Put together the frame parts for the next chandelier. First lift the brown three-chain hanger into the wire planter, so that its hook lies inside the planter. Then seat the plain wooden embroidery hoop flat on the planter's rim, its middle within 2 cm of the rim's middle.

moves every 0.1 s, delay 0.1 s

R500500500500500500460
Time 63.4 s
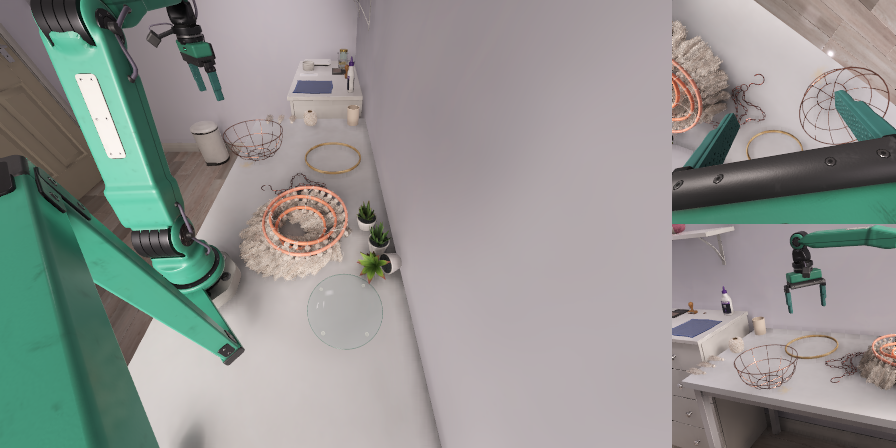C548 R402561443500600500429500570110

R503504499500503500460
R507510497500507500460
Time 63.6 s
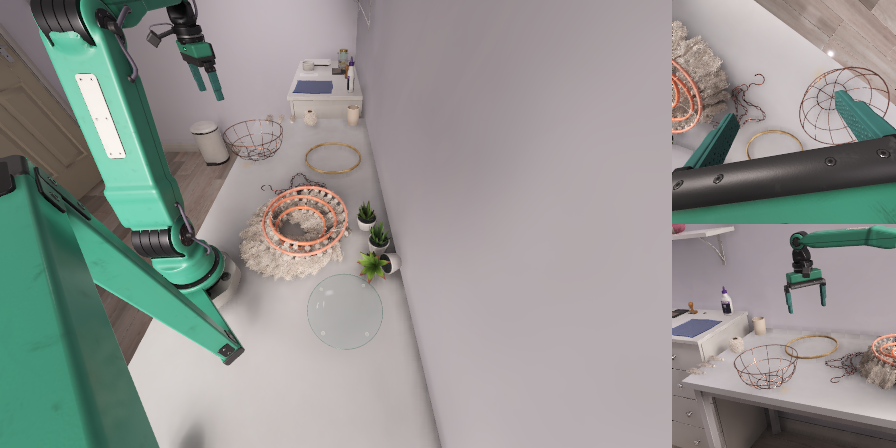C548 R402561443500600500429500570104

R513519495500513500460
R519527492500518500460
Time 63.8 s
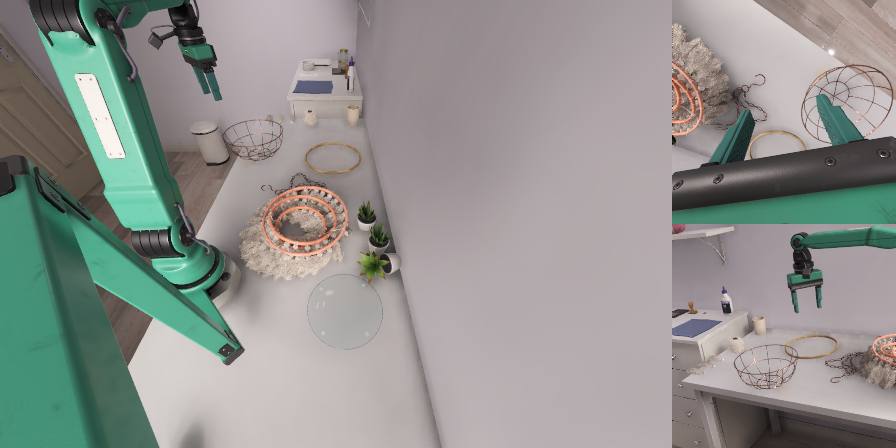C548 R403563442500600500432500573070

R523533491500522500464
R525536490500524500500
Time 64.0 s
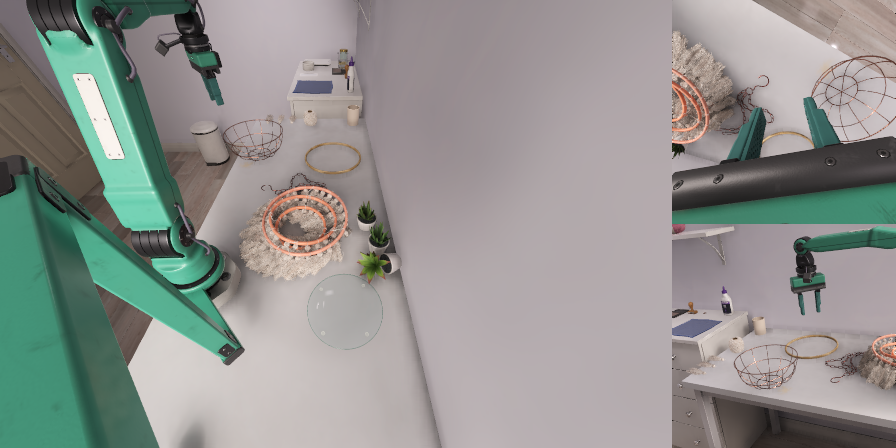C548 R407567441500600500439500580034

R526537490500525500500
R526537489500525500500
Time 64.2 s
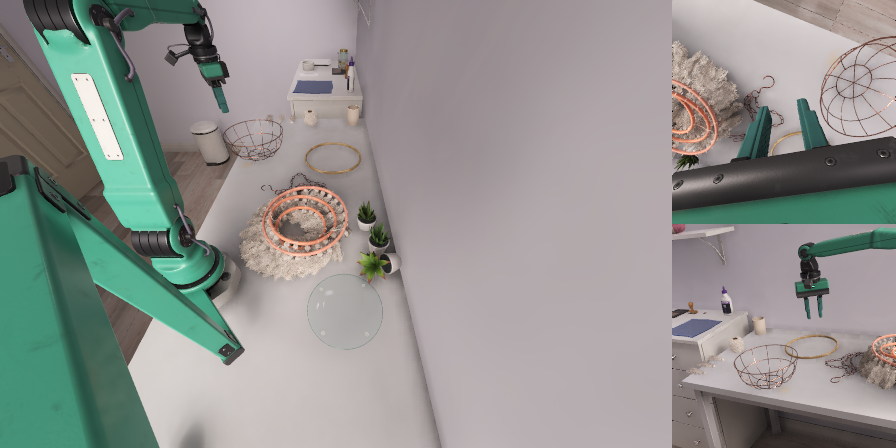C548 R410573440500600500450500587030

R527537489500525500500
R526537489500525500500
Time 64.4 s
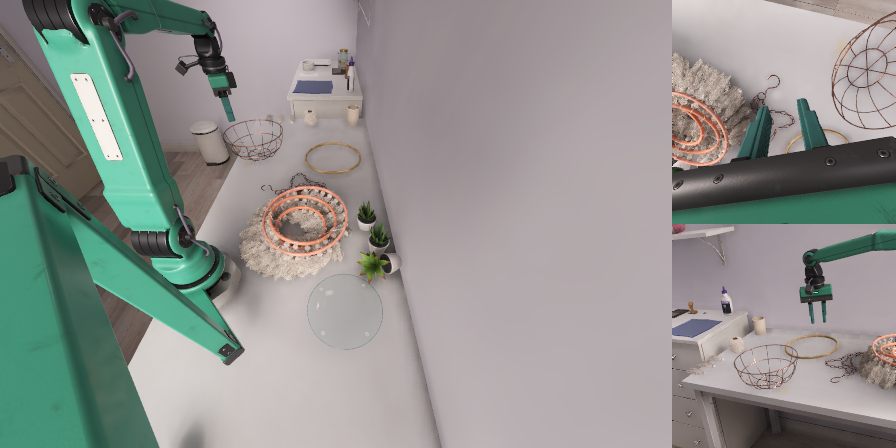C548 R415579438500600500463500593030

R526537489500525500500
R526537490500525500500
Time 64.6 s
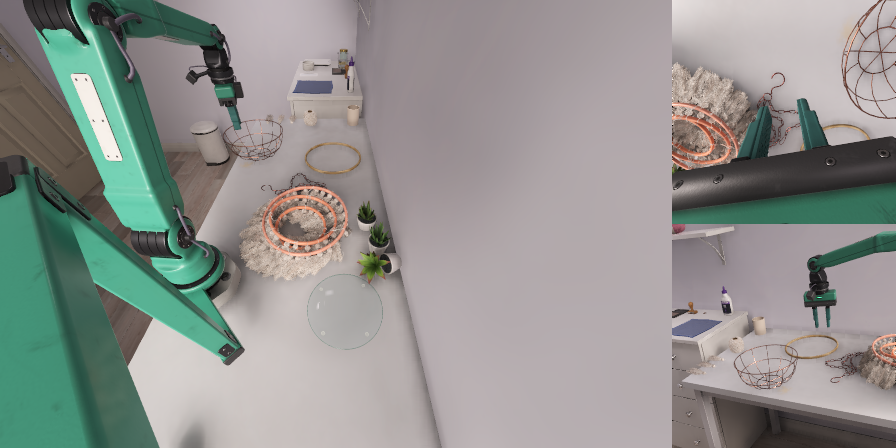C548 R419585436500600500476500597030

R526538490500525500500
R526540490500525500500
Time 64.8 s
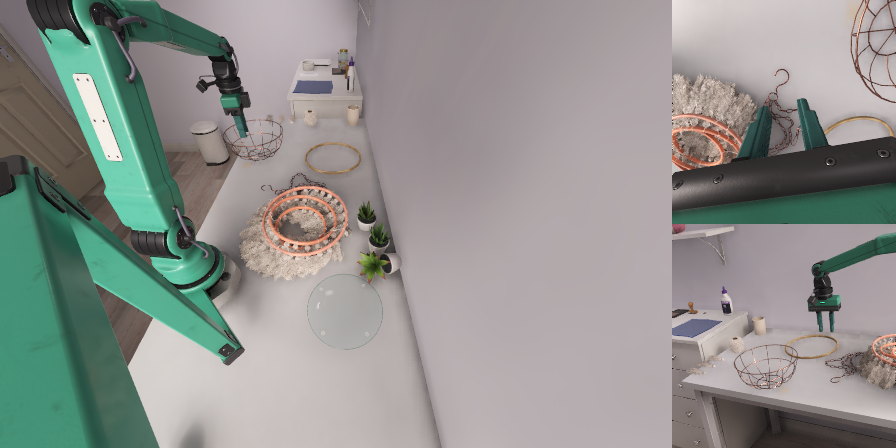C548 R423591435500600500489500599030

R524543490500525500500
R523547491500525500500
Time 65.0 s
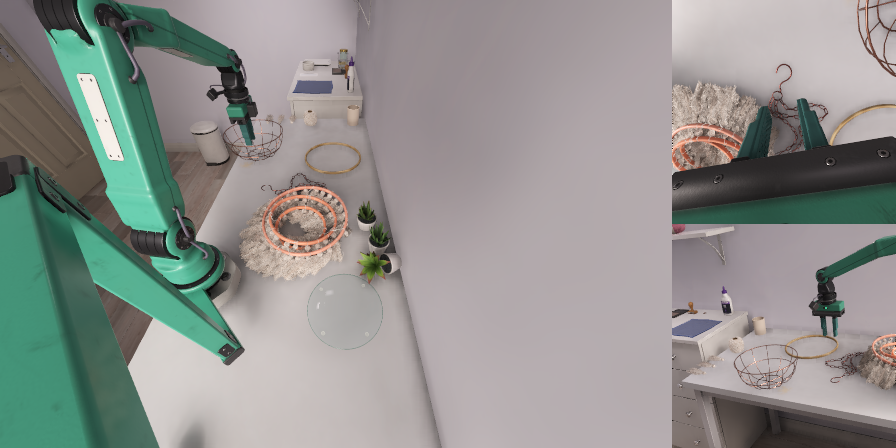C548 R427597433500600500503500600030

R521552492500525500500
R519558492500525500500
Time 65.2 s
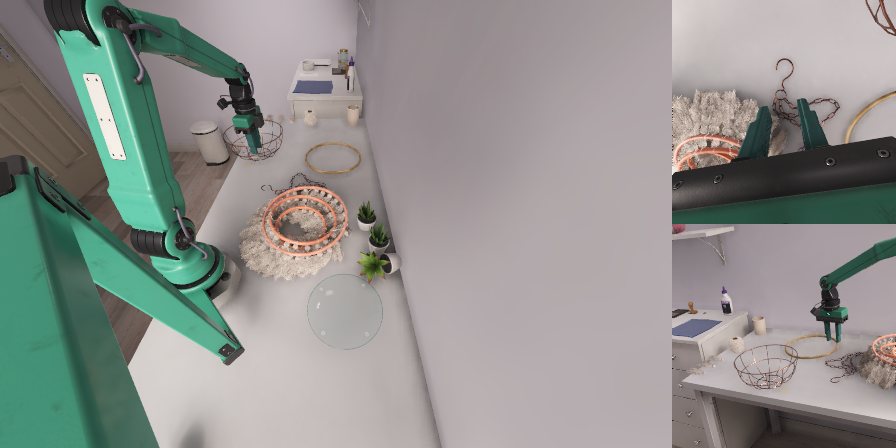C548 R430604432500600500517500599030

R515562494500524500500
R511564495500522500500
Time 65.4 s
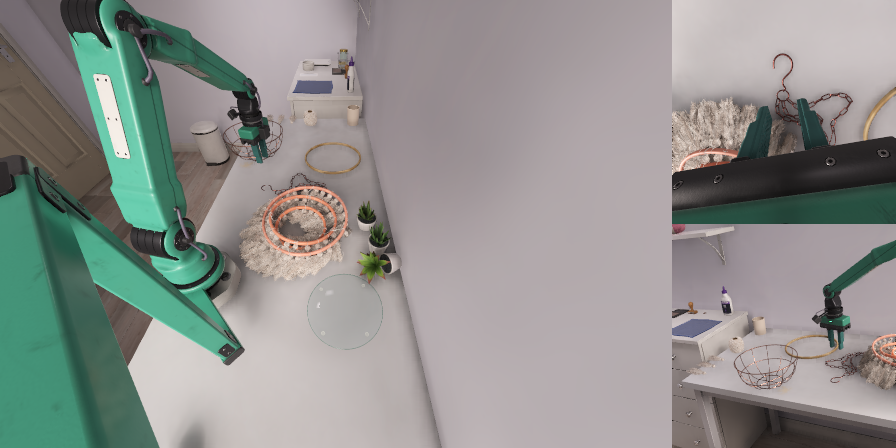C548 R434614431500600500530500595030

R507558497500518500500
R504547498501513500500
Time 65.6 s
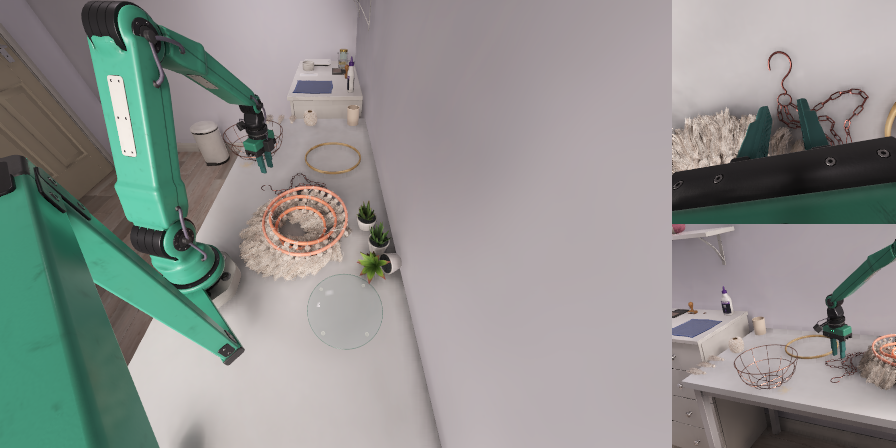C548 R435624430500600500541500591030

R501532499501508500500
hold
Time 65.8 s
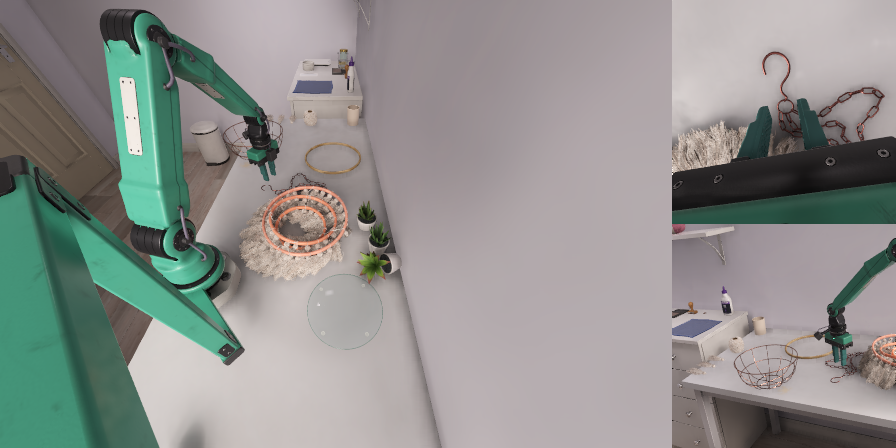C548 R436631430500600500548500588030

hold
hold
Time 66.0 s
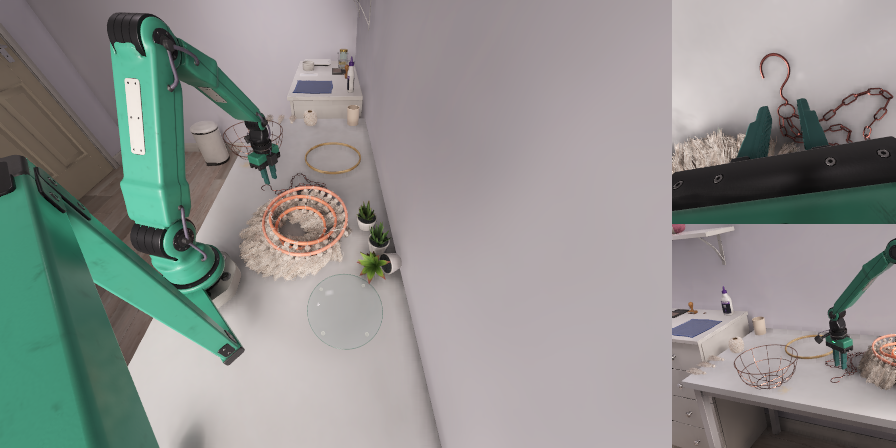C548 R436634429500600500550500587030

R500500500500500500500
R500500500
hold
R500507500
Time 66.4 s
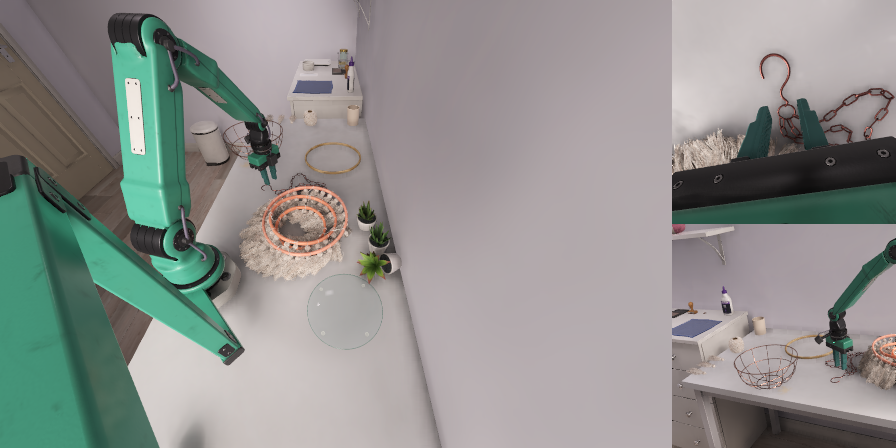C548 R436634429500600500550500587030

R499516500
R498524500
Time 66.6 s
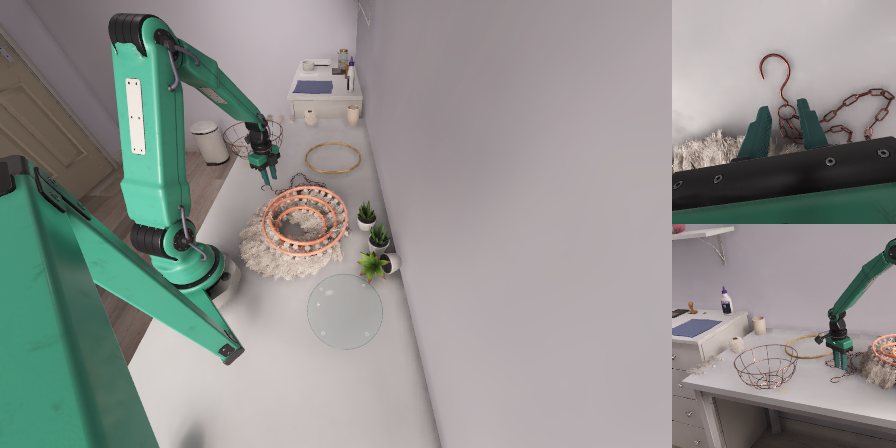C548 R436635429500600500550500587030

R498527499
R499525500
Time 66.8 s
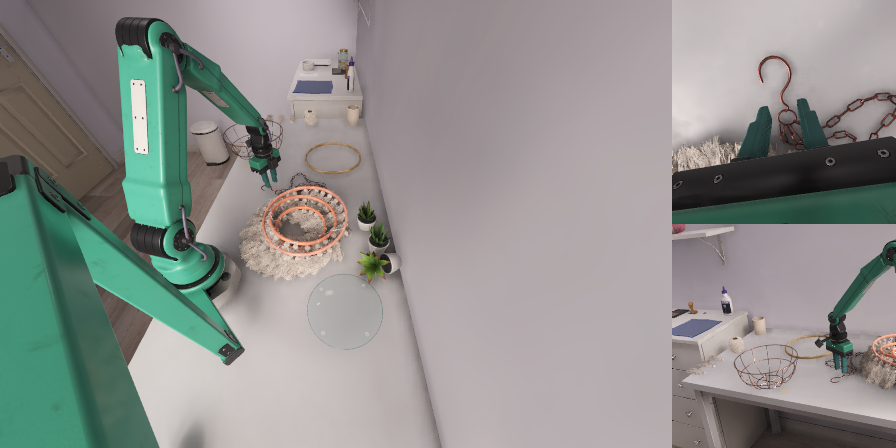C548 R435639429500600500550500587030

R499521499
R500514500
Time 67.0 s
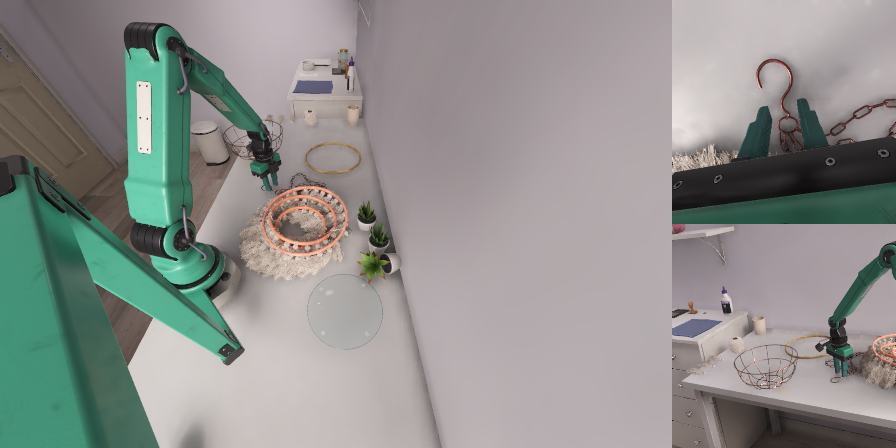C548 R435643429500600500550500587030

R500508500
R500503500
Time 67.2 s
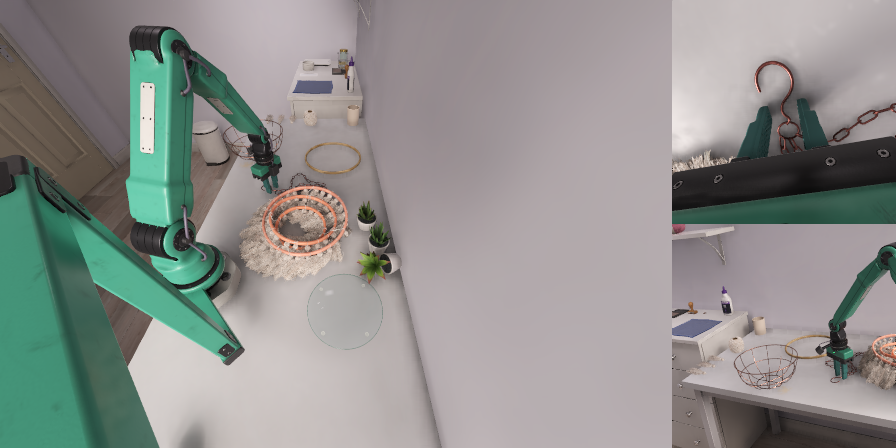C548 R435645429500600500550500587030

hold
hold
R500501500500500500469
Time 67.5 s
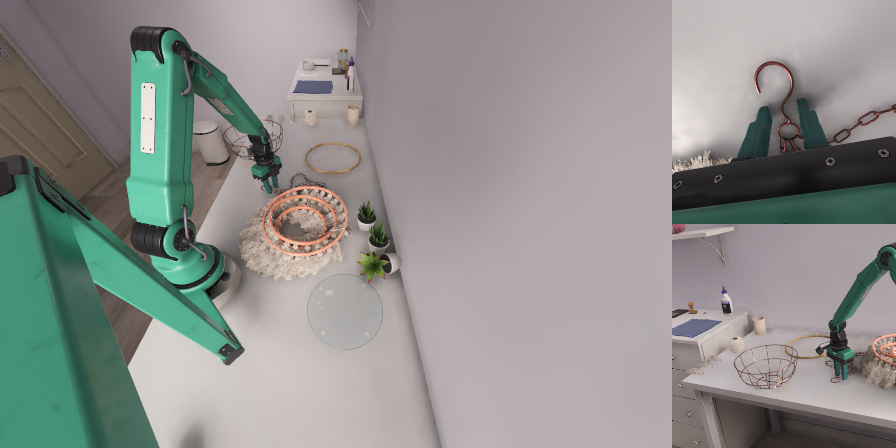C548 R435645429500600500550500587031

R500500500
hold
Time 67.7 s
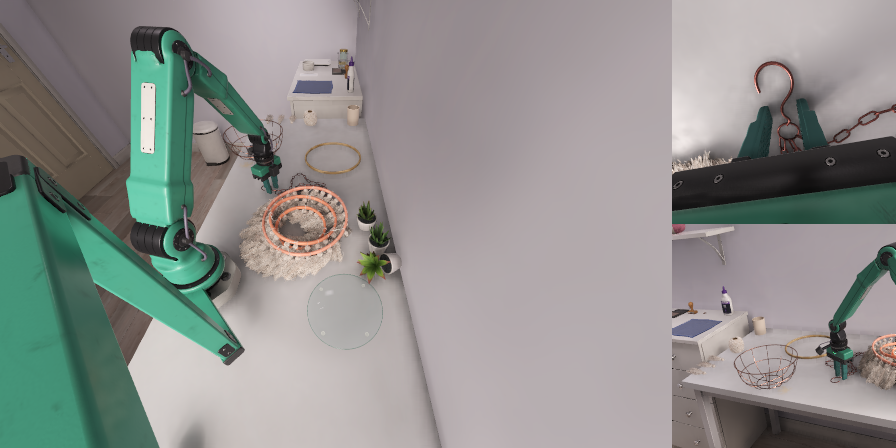C548 R435645429500600500550500587018

hold
hold
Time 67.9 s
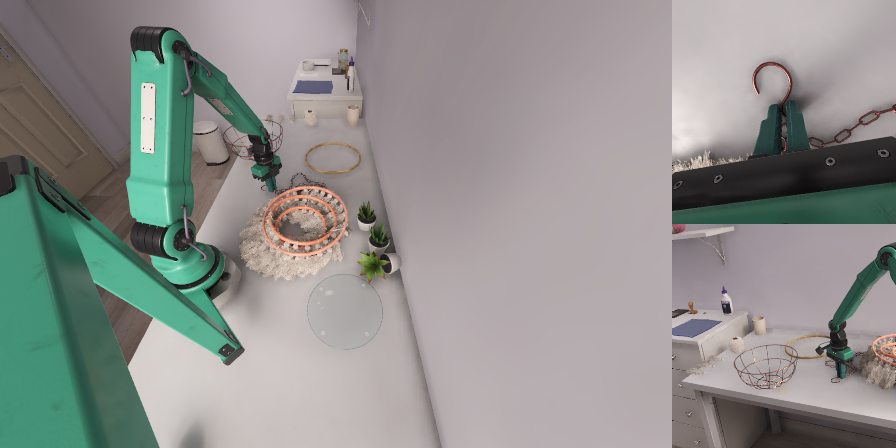C548 R435645429500600500550500587008

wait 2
R500489500500499500500
R500476499500498500500
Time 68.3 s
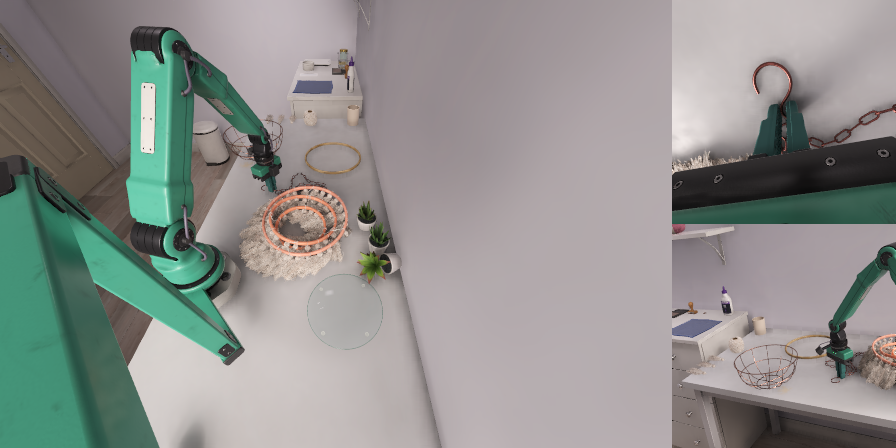C548 R435645429500600500550500587008

R499457499500497500500
R499444499500496500500
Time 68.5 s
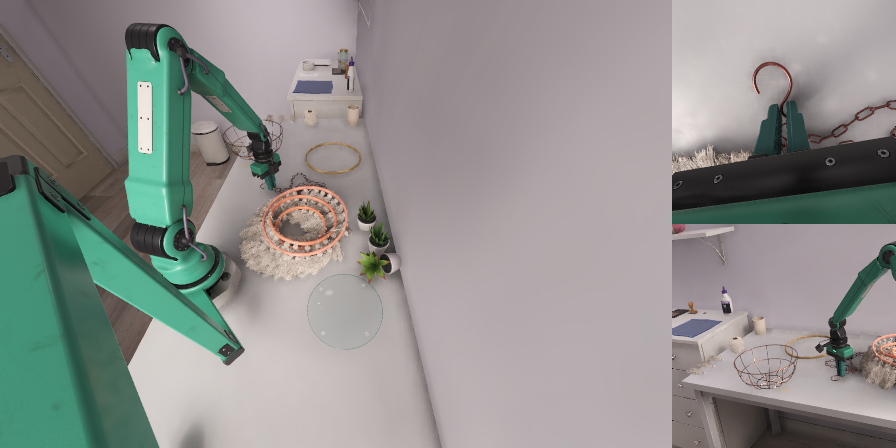C548 R435641429500600500549500587008

R499434499500494500500
R499429498500494500500
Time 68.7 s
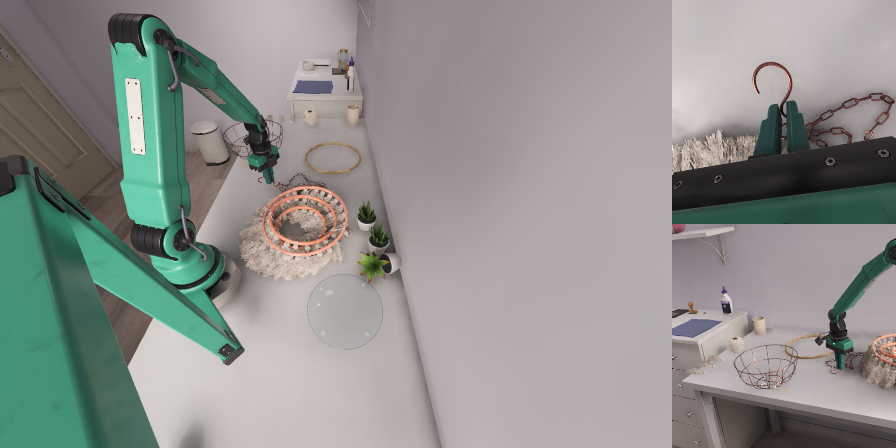C548 R435632429500600500547500588008

R499426498500494500500
R499425497500494500500
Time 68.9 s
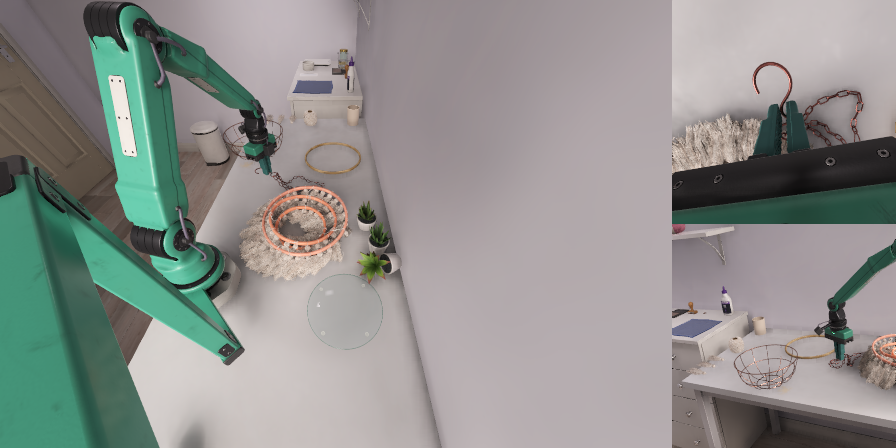C548 R435621429500600501544499590008

R499425498499493500500
R499425497499493500500
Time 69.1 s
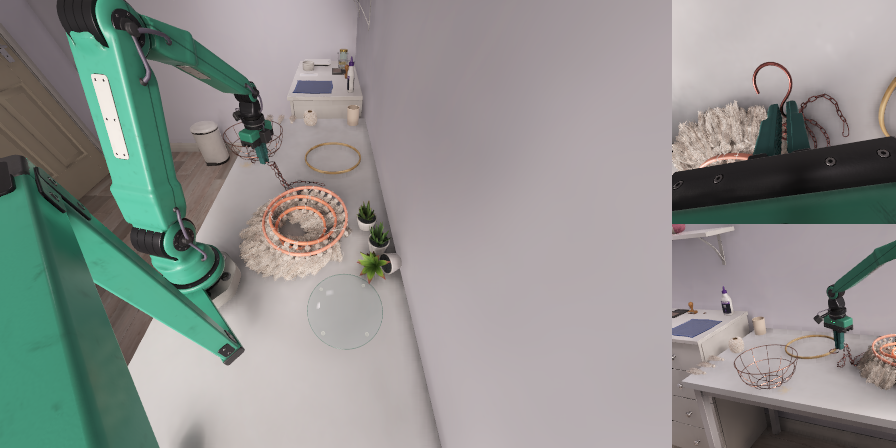C548 R435609428500600501541499591008

R499425498499493500500
R499424497500494500500
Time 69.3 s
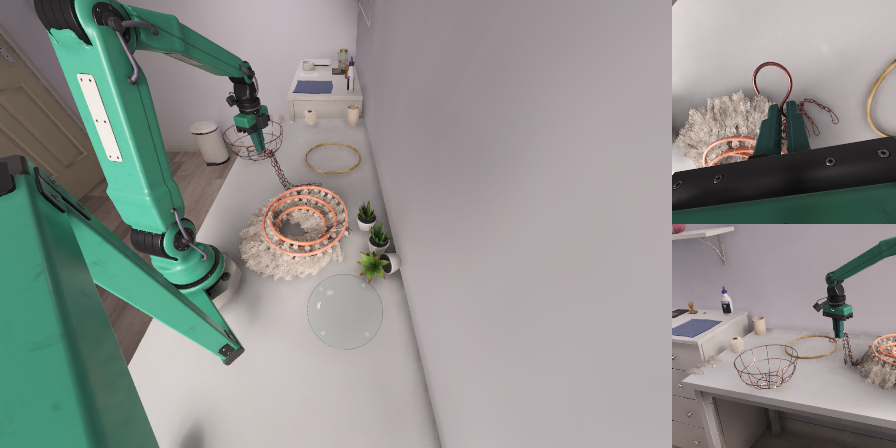C548 R435597428500600500537500593008

R499424498500494500500
R499425498500494500500
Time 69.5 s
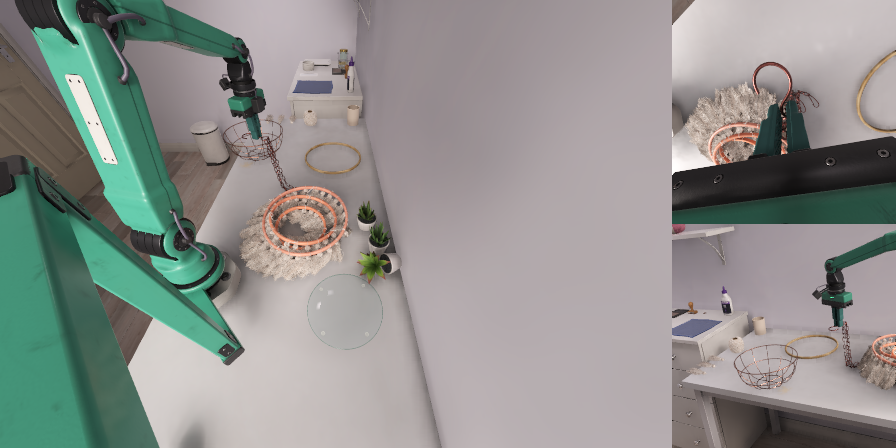C548 R434586428500600500534500594008

R497425501500493500500
R495426505500493500500
